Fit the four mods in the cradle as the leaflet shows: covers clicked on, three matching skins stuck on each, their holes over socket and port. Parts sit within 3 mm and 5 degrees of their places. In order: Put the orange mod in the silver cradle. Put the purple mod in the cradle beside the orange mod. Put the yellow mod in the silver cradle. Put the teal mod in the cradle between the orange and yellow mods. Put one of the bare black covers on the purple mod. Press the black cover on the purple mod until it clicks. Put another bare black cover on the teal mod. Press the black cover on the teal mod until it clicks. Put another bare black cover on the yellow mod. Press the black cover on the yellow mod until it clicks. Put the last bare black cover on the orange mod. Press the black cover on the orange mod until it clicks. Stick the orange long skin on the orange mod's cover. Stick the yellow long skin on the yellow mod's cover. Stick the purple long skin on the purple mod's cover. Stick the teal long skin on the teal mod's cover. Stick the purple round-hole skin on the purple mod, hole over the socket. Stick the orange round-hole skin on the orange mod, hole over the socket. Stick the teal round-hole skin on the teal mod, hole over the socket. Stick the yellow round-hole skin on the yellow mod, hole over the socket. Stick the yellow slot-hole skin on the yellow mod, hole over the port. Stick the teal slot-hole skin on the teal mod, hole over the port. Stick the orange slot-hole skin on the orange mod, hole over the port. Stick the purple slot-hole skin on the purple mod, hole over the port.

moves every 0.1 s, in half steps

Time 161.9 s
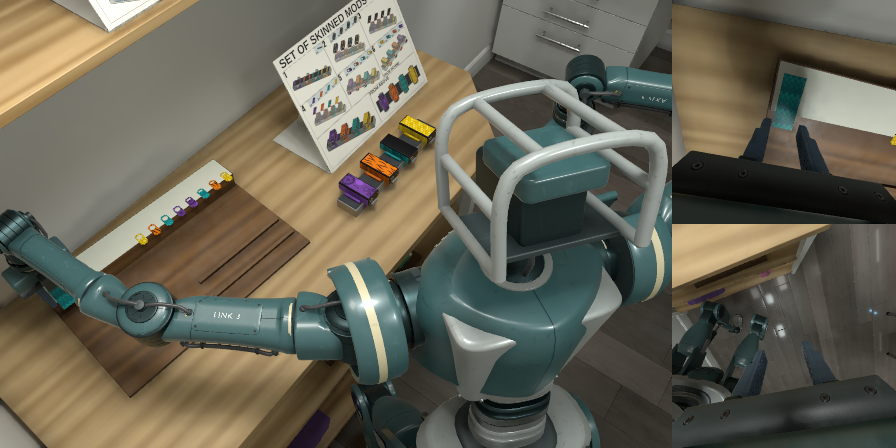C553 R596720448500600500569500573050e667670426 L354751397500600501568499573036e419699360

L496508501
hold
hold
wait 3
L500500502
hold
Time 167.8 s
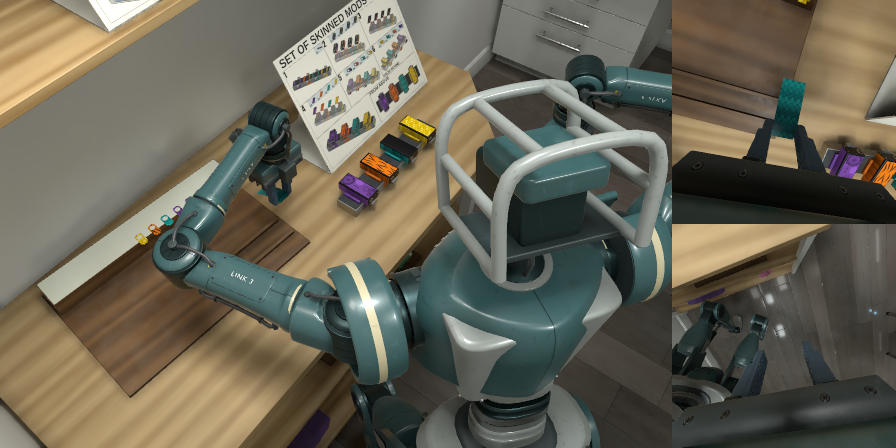C553 R596720448500600500569500573050e667670426 L460744455499600499564501577031e427702387

L596500551e545496575
L596500553500498500500e552496577
L596500553
L596500553
L593498555
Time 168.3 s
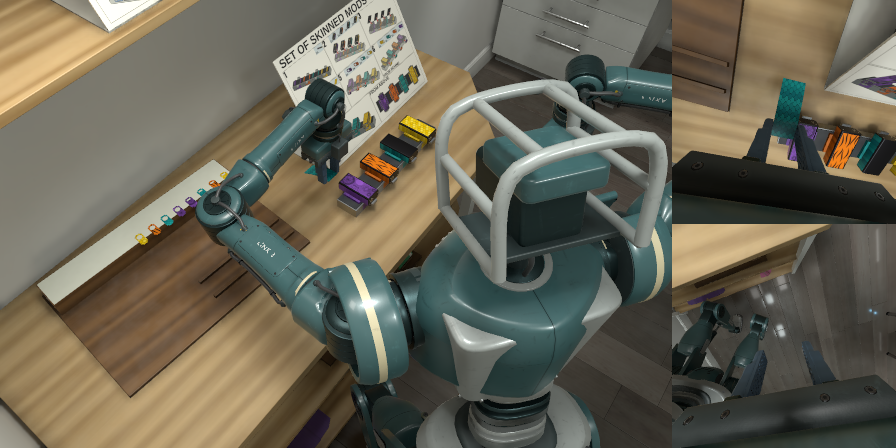C553 R596720448500600500569500573050e667670426 L486744470499600499564502577031e442701408

L593498557502498499500
L593498557
L593500557
L593500557500498500500
L593500557
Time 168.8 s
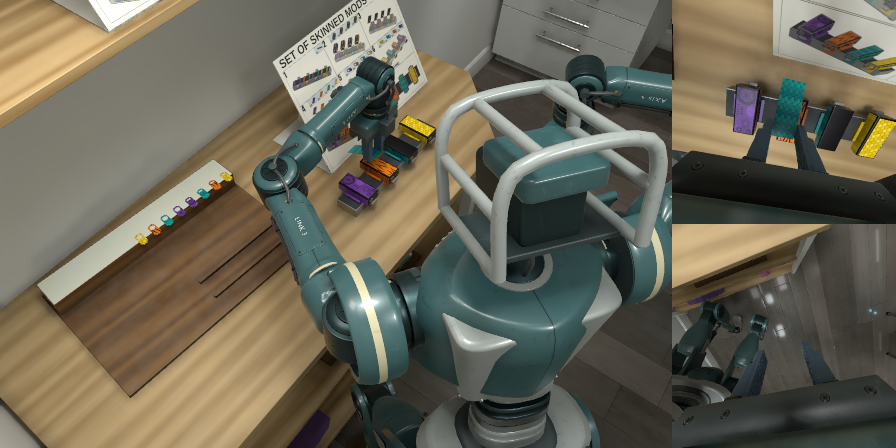C553 R596720448500600500569500573050e667670426 L511744485499600499562501578031e466699424

L593502557
L591504556
L573510546
L548518531502498500500
L522516518
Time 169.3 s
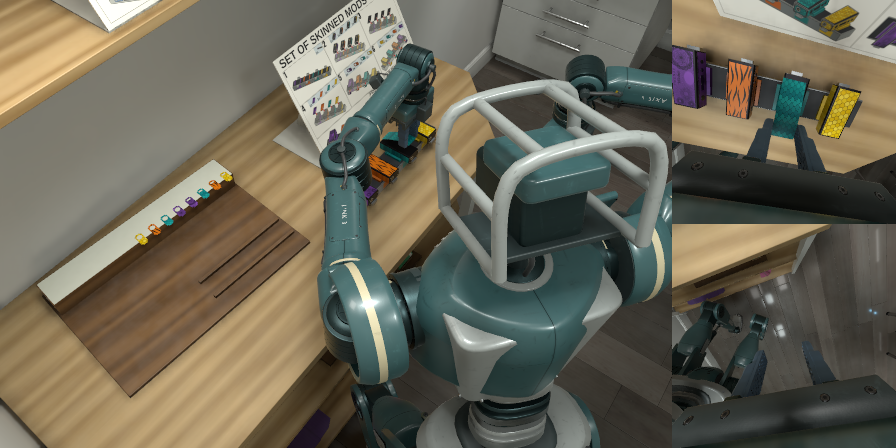C553 R596720448500600500569500573050e667670426 L530747496499600499561502579031e495697431

hold
hold
hold
L500500500502500500500
hold
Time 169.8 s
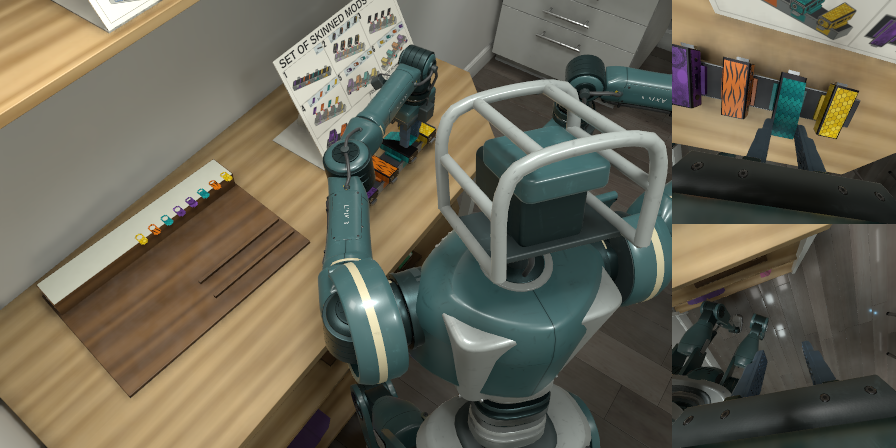C553 R596720448500600500569500573050e667670426 L530747497499600500561501579031e496697431

hold
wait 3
L501500502
hold
hold
hold
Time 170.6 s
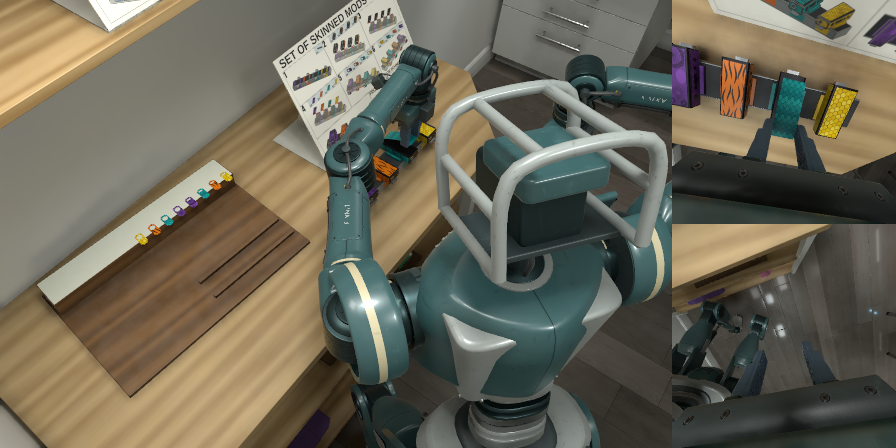C553 R596720448500600500569500573050e667670426 L531747497499600500561501579031e497697431

L499502498
L499506496
L500514498
L502522500
L502526500
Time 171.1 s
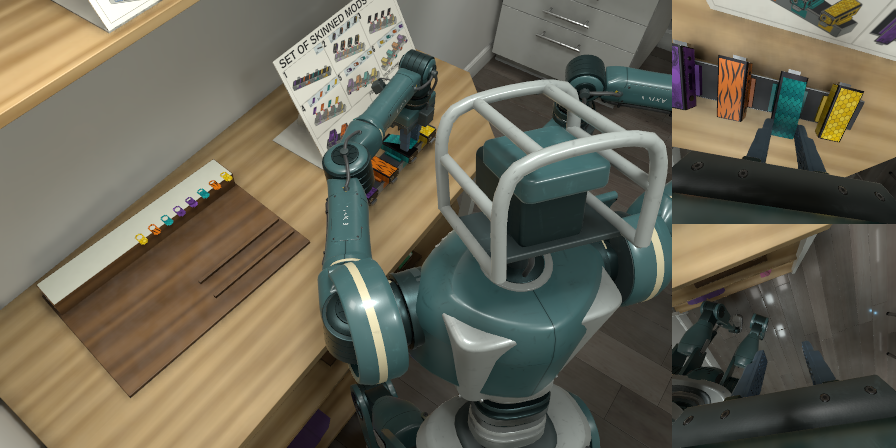C553 R596720448500600500569500573050e667670426 L531751497499600500561501579031e496699431

L500526500
L500520500
L500514500
hold
hold
